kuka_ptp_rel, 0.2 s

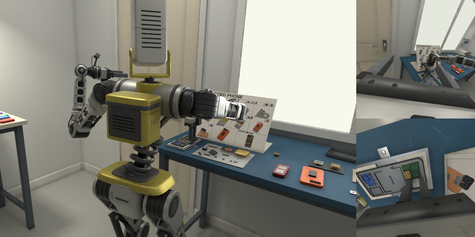R joints 75 13 -83 80 -105 90 -16, 470 -15 31, 2 0 -100, 99 -14 2, 19. L joints 7 41 63 131 -70 87 -14, 316 341 362, 77 -64 -7, -64 -77 -1, 110. Torso joints 409. Base. Camera -806 -523 500, 87 41 -26, 44 -90 4

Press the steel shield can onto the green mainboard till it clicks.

R: PTP_REL {A1 0.49, A2 0.14, A3 0.30, A4 0.49, A5 0.36, A6 0.55, A7 0.25}
R: GRIP(0.0)
L: PTP_REL {A1 0.00, A2 0.01, A3 0.15, A4 0.08, A5 0.09, A6 0.05, A7 0.09}
